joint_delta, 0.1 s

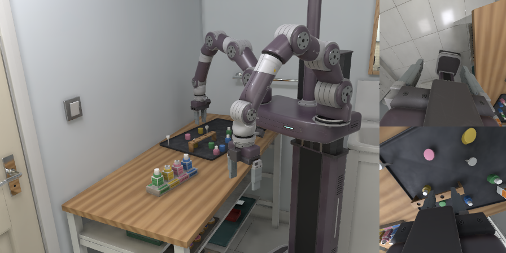R joints 89 44 21 89 1 27 -4, 72 -611 127, 1 0 -100, -100 -8 -1, 39. L joints -2 30 24 88 0 38 2, 482 172 212, 0 0 -100, 0 -100 0, 94. Torso joints 802. Base. Camera 1182 909 742, -53 -78 -32, -82 58 -5

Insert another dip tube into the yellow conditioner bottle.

R558565470417491546526500 L500500500500499500501500 B500500500
